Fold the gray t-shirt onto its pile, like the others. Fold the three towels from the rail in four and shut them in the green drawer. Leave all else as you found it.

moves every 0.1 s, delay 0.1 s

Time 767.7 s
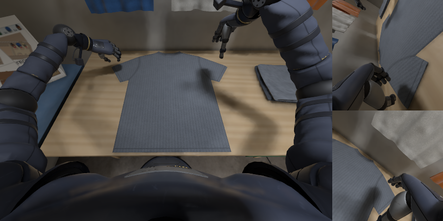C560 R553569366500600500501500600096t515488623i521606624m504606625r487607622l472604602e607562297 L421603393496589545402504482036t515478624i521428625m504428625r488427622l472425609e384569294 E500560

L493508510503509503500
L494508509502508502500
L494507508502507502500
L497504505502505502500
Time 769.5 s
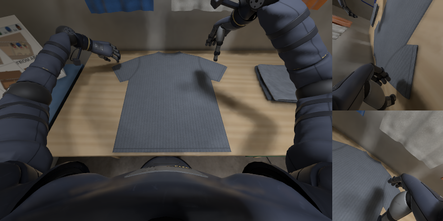C560 R545570362490599493495506600096t515488623i521606624m504606625r487607622l472604602e606561298 L417607399500586550400500500036t515478624i521428625m504428625r488427622l472425609e392569301 E500560

R472504481491496511500e498498502
R470504478489496512500e498498502
R468502474487496513500e498497502
R467500471485496514500e498498502
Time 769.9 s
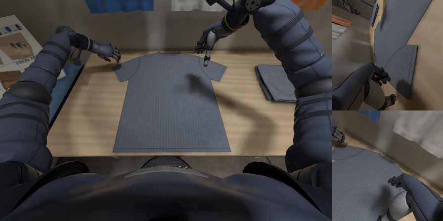C560 R532572353475594479487519597096t515488623i521606624m504606625r487607622l472604602e606561299 L417607399500587550400500500036t515478624i521428625m504428625r488427622l472425609e392569301 E500560

R467498468483496514500e498499502
R467496464481496514500e497497503
R467493461479497514500e497497503
R469490459476498514500e498497502
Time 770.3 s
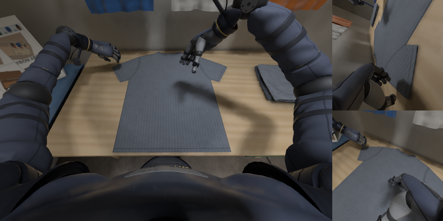C560 R517571338459579455476538589096t515488623i521606624m504606625r487607622l472604602e605559300 L417607399500587550400500500036t515478624i521428625m504428625r488427622l472425609e392569301 E500560

R471486457474498514500e498496502
R473482457471499513500e498497502
R475478457469499511500e497496503
R478475458467499509500e497496503
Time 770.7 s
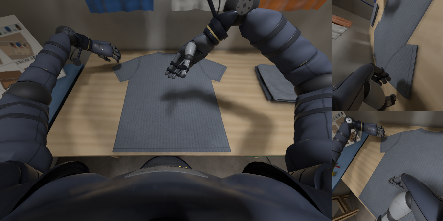C560 R503564319447546429463563569096t515488623i521606624m504606625r487607622l472604602e604558301 L417607399500587550400500500036t515478624i521428625m504428625r488427622l472425609e392569301 E500560

R481472460464500508500e497498503 Le499497500
R484468464462500506500e496497503
R486465469460500504500e496496503
R488464474459500501500e496497503
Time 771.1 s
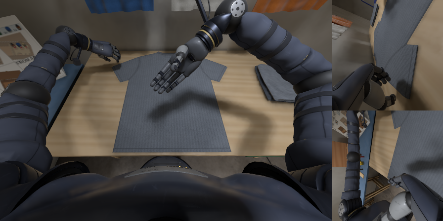C560 R494550301444498417454584529096t515488623i521606624m504606625r487607622l472604602e603556302 L417607399500586550400500500036t515478624i521428625m504428625r488427622l472425609e391568301 E500560

R489464480458499499500e496498503
R490465486456499497500e496497503
R491466493455498495500e496497503
R491468499455497493500e496497503
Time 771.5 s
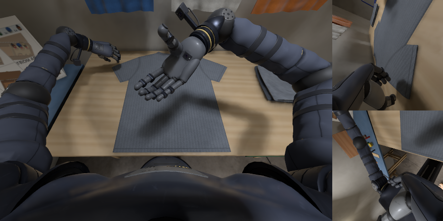C560 R489532293444449434455585473096t515488623i521606624m504606625r487607622l472604602e601555303 L417608399500586550400500500036t515478624i521428625m504428625r488427622l472425609e392569301 E500560

R490471505455497491500e496495503
R490477509455496489500e498495502
R489482514454495488500e498496502
R488487517454494487500e497497502
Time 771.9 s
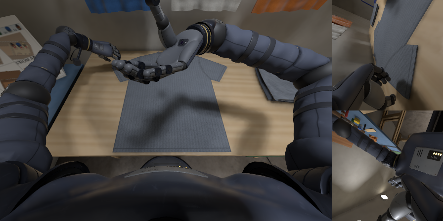C560 R485518296438426476467553422096t515488623i521606624m504606625r487607622l472604602e600552304 L417607399500587550400500500036t515478624i521428625m504428625r488427622l472425609e391569301 E500560

R487494519455493487500e495497503
R486500520456493487500e498497502
R485505520456493486500e497497502
R486509518457492486500e497496502 Le500499500
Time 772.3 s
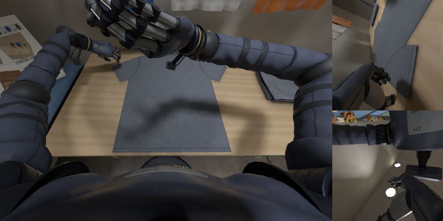C560 R478516306424438518481495402096t515488623i521606624m504606625r487607622l472604602e598551305 L417607399500587550400500500036t515478624i521428625m504428625r488427622l472425609e391569301 E500560

R486515517458491487500e498497502
R486518515459492487500e498496502
R487521513460492487500e499496502
R489523510462492488500e499498502
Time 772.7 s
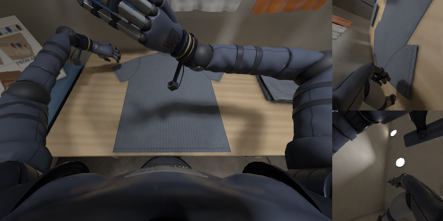C560 R471523314411474537486439422096t515488623i521606624m504606625r487607622l472604602e597549306 L417608399500586550400500500036t515478624i521428625m504428625r488427622l472425609e391569301 E500560

R490524507463493489500e498497501 Le500499501
R491525505464493489500e498496501 Le500500501
R492525503466493490500e498496501 Le500500501
R493524501468494491500e498497501 Le500500501
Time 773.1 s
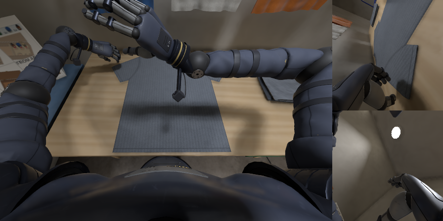C560 R466535317405510530479409465096t515488623i521606624m504606625r487607622l472604602e596547307 L417607399500587550400500501036t515478624i521428625m504428625r488427622l472425609e391568301 E500560

R494523499470495491500e498497501 Le500500501
R495522497472495492500e498497501
R497521496474496493500e499497501 Le499498500
R498519496477497494500e500498500
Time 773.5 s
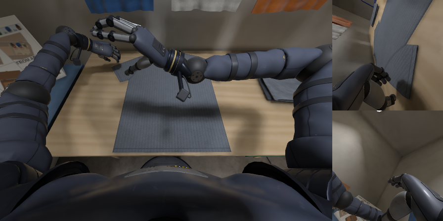C560 R463547316406532511469405507096t515488623i521606624m504606625r487607622l472604602e595547307 L417608399500587550400500500036t515478624i521428625m504428625r488427622l472425609e391569301 E500560

R498516496479497494500e499497500
R498514496481497495500e498495501
R499512496484498496500e498496501
R500511496486498496500e500499500 Le501501500
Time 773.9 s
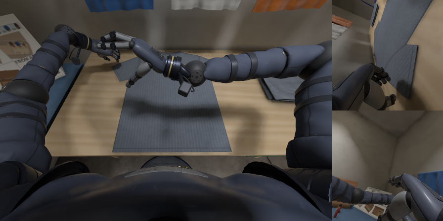C560 R463554314409541494460415536096t515488623i521606624m504606625r487607622l472604602e594545308 L417607399500587550400500500036t515478624i521428625m504428625r488427622l472425609e391568301 E500560

R500509496489499496500
R500506498492499498500
R499503498495499499500
R500502499497500499500
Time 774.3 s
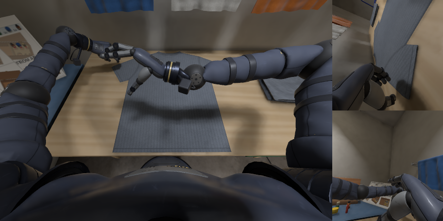C560 R462558312411543485456425549096t515488623i521606624m504606625r487607622l472604602e594545308 L418607399500587550400500501036t515478624i521428625m504428625r488427622l472425609e391568301 E500560

hold
hold
hold
Re500494500
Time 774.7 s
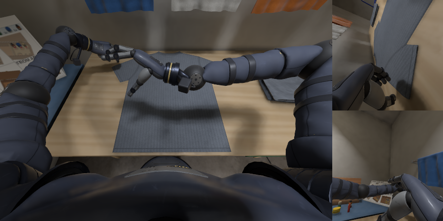C560 R462559312411543484455427551096t515488623i521606624m504606625r487607622l472604602e594544308 L417607399500586550400500500036t515478624i521428625m504428625r488427622l472425609e391568301 E500560

Re495481501
Re491470501
Re488467500
Re487465498
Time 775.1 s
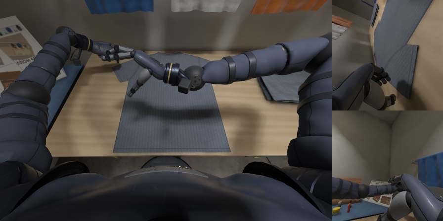C560 R462559312411543484455426551096t515488623i521606624m504606625r487607622l472604602e592537308 L417608399500586550400500500036t515478624i521428625m504428625r488427622l472425609e391569301 E500560

Re484462497
Re481462496
R500500499t500501501i500499501m500498500r500498500l500499501e478462495
R499503497501499498500t500510501i500490501m500490500r500490500l500493504e482471495
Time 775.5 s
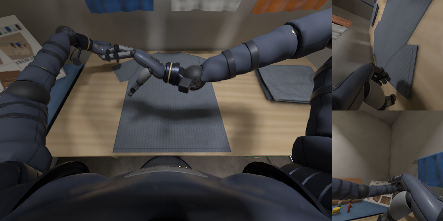C560 R462559312411543484455426551096t515488623i521606624m504606625r487607622l472604602e586521307 L417607399500586550400500500036t515478624i521428625m504428625r488427622l472425609e391568301 E500560

R498507495502497495500t500511501i500488501m500488500r500488500l500492504e489485497
R497510493503496494500t500515501i500486500m500488500r500488500l501492504
R496511491504495493500t500513500i500488500m500488500r500488500l501491504
R496512490505495492500t500513500i500488500m500488500r500488500
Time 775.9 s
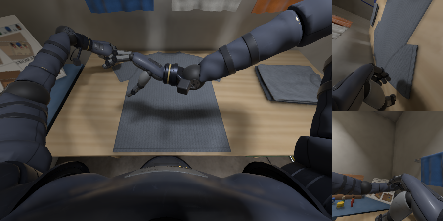C560 R462561310414548482449428547079t515499624i521593625m504595625r488595622l472597606e580513306 L417607399500587550400500500036t515478624i521428625m504428625r488427622l472425609e391568301 E500560

R495513489505495492500t500513500i500487500m500488500r500488500l500490502
R495514488505494491500t500512500i500488500m500488500r500488500l500488501
R495514488505494490500t500506500i500498500r500493500
R495515488505494490500t500508499i500496499m500498499r500494500l500492500e484488498
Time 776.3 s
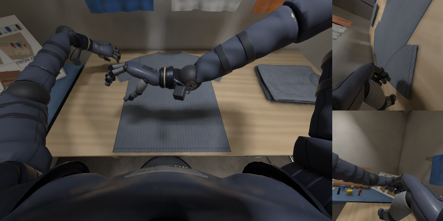C560 R460568305423560479437432537048t515515624i521577625m504580625r488580622l473584610e576510306 L417607399500586550400500500036t515478624i521428625m504428625r488427622l472425609e391568301 E500560

R494516487505494490500t500501500i500497500m500496500r500496500l500498500e481489498
R494517486506493490500t500502500m500496500l500496500e481490499
R494517486506493489500t500506499i500497500m500497500
R494517486506493489500t500499500i500499500l500501500
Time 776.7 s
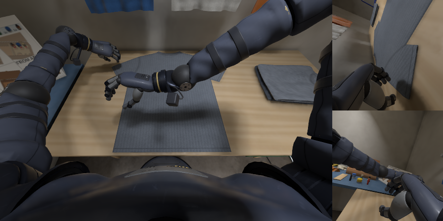C560 R458575299435573477424440525039t515520624i521573625m504574625r488574622l473577610e568506305 L417607399500586550400500500036t515478624i521428625m504428625r488427622l472425609e391568301 E500560

R493517485506493489500t500505500i500497500m500498500l500499500
R493518485506493489500t500498500i500500501m500500501l500501500
R493518485506493489500t500499500i500501500m500499500l500498500
R494518485506492489500i500501500
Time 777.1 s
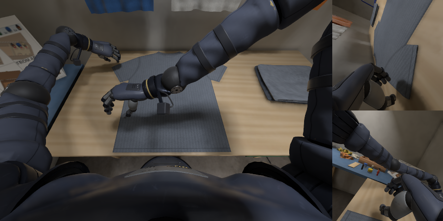C560 R455584293451584478413452512033t515523624i521571625m504572625r488573622l472576610e558502304 L417608399500587550400500500036t515478624i521428625m504428625r488427622l472425609e391568301 E500560

R494517485506492489500
R494517486506493490500
R494517486506494490500
R494516486506494490500
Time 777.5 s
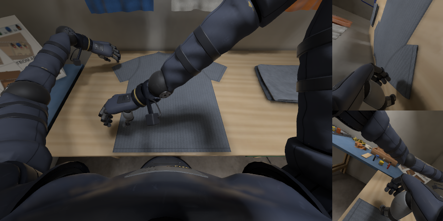C560 R453592287468593482406467498036t515521624i521572625m504572625r488573622l472575610e547500303 L417608399500587550400500500036t515478624i521428625m504428625r488427622l472425609e391568301 E500560

R494516486506494490500e474497492
R494515487505494491500e477501495
R494514488505494492500e483507500
R495514489504494492500e494520512
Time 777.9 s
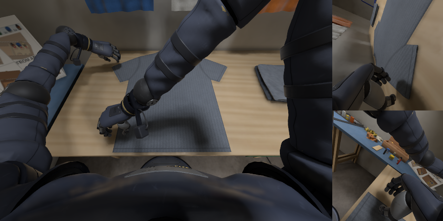C560 R451599281484598487403482487036t515521624i521572625m504572625r488573622l472575610e536499301 L417607399500586550400500500036t515478624i521428625m504428625r488427622l472425609e391568301 E500560

R496513490504495492500e499527518
R497512490504496493500e495523513
R496510492504496494500
R497506493502497496500
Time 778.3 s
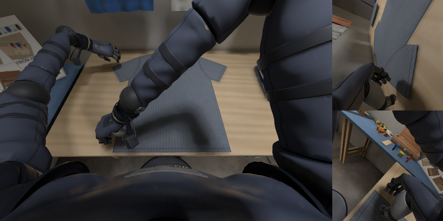C560 R450605277496600493402495478036t515521624i521572625m504572625r488573622l472575610e533509306 L417607399500587550400500500036t515478624i521428625m504428625r488427622l472425609e391568300 E500560

R499502497
hold
hold
R500504500e498503501 L501503500
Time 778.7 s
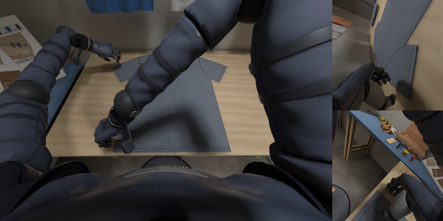C560 R449607275500600495403499476036t515521624i521572625m504572625r488573622l472575610e531511307 L417607399500586550400500500036t515478624i521428625m504428625r488427622l472425609e391568301 E500560

R499508500501500500500e497506502 L501508499500500499500
R499511500e496509503 L501511498500501498500
R499512500e496510504 L501512498
R500512500501500500500e498513506 L501512499500501499500
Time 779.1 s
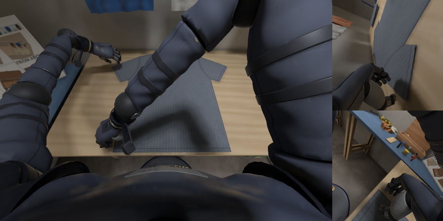C560 R449610275500600495403499476036t515521624i521572625m504572625r488573622l472575610e530513307 L418610399502586550400502501036t515478624i521428625m504428625r488427622l472425609e392570300 E500560

R500512500e500516507 L501512499500501498500
R500511500e502518508 L501510498
R499508500e502517507 L501509498500501499500
R499504500e503510505 L500505499
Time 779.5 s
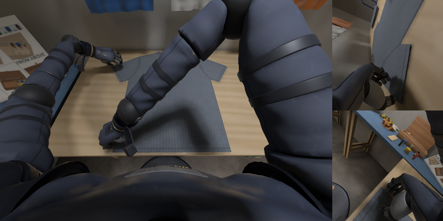C560 R449615275500600496403499476036t515521624i521572625m504572625r488573622l472575610e530520310 L418615398504586550400504502036t515478624i521428625m504428625r488427622l472425609e392572300 E500560

Re501504502
hold
hold
hold
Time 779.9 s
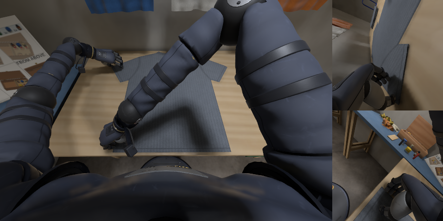C560 R448617275500600496403499476036t515521624i521572625m504572625r488573622l472575610e530523312 L418617398505586550400504503036t515478624i521428625m504428625r488427622l472425609e393573300 E500560

R500501500 L501501501
R500502500 L501502501
R501503500 L500502502
R501503500 L500502502
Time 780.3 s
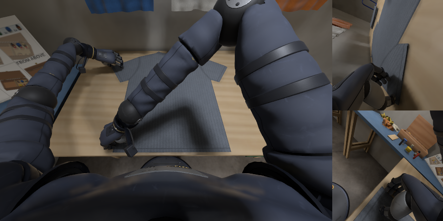C560 R448617275500600496403499476036t515521624i521572625m504572625r488573622l472575610e530523312 L419618398505586550400504503036t515478624i521428625m504428625r488427622l472425609e393573300 E500560

R500503499 L501502502
R500502499 L501503501
R500502500 L500503501
R500503500 L499502501
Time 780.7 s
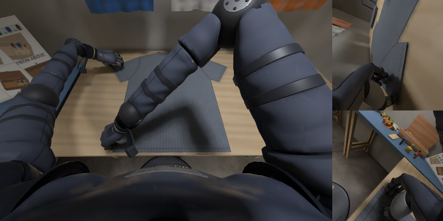C560 R448619275500600496403499476036t515521624i521572625m504572625r488573622l472575610e530525312 L419619399505586550400504503036t515478624i521428625m504428625r488427622l472425609e394573301 E500560

R500503500 L500502501
R500503500 L500503501
Rt500500501 L500503501
hold
